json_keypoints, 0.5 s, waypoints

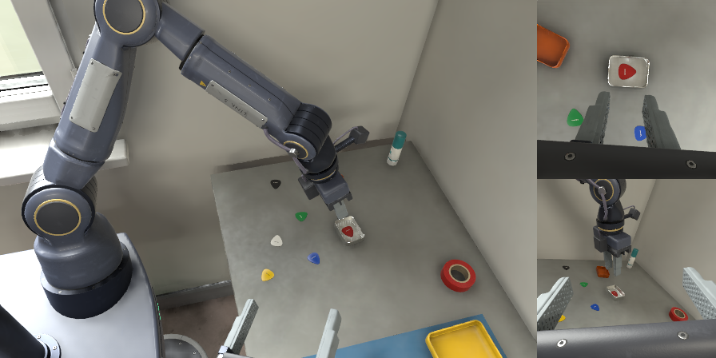R 378 -110 252, 56 83 -7, 77 -49 41, 110. L 551 146 104, 35 -4 -94, 13 -99 9, 33. Camera 289 -330 810, 16 62 -77, 97 -23 1
{"right": {"points": [311.5, -209.0, 260.9, 328.2, -78.1, 225.9, 428.6, -141.3, 279.1]}, "left": {"points": [508.9, 150.0, 216.8, 554.3, 119.7, 106.8, 547.5, 171.6, 102.2]}}

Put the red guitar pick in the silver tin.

{"right": {"points": [311.2, -208.9, 261.0, 328.0, -78.1, 225.9, 428.3, -141.3, 279.2]}, "left": {"points": [429.4, 158.5, 221.0, 499.6, 125.6, 125.7, 494.2, 177.4, 118.4]}}
